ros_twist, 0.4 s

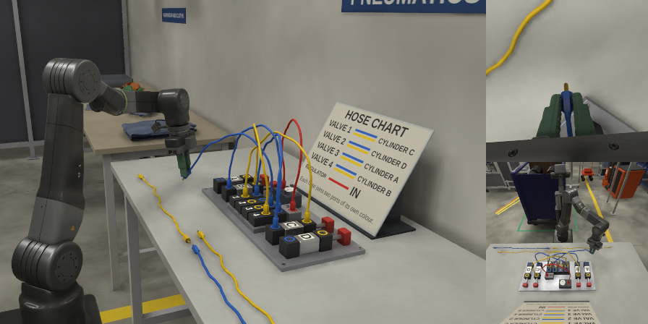R 483 265 73, 11 -7 -99, 73 69 3, 14. Base. Camera 69 -1106 551, 39 87 -30, 92 -40 2

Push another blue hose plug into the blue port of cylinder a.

twist: {linear: {x: 0.101, y: -0.049, z: 0.040}, angular: {x: -0.53, y: -0.51, z: 0.12}}
gripper: {position: 0.000}
cmd_vel: {linear: {x: 0.000, y: 0.000}, angular: {z: 0.000}}
